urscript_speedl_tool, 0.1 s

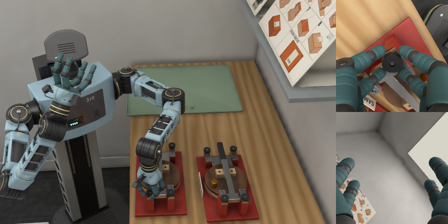R -281 655 1060, 36 -75 55, -42 -66 -62, 99, tips 19 -58 131, 19 58 131, -19 58 131, -19 -58 131. L -70 1160 976, 0 100 0, -82 0 57, 16, tips 19 16 131, 19 -16 131, -19 -17 131, -19 16 131. Base. Camera 1282, 0 63 78, 100 0 0

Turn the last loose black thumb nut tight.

speedl(in_tool([0.000, 0.000, 0.000, 0.00, 0.00, 0.00]), a=5) # right
rq_move(28) # right
set_thumb([0.000, 0.000, 0.000]) # right
set_index([0.000, 0.000, 0.000]) # right
set_middle([0.000, 0.000, 0.000]) # right
set_ring([0.000, 0.000, 0.000]) # right
speedl(in_tool([0.001, 0.007, -0.002, 0.00, 0.00, -2.14]), a=5) # left
rq_move(218) # left
set_thumb([0.000, 0.000, 0.000]) # left
set_index([0.000, 0.000, 0.000]) # left
set_middle([0.000, 0.000, 0.000]) # left
set_ring([0.000, 0.000, 0.000]) # left
set_base([0.000, 0.000, 0.00])
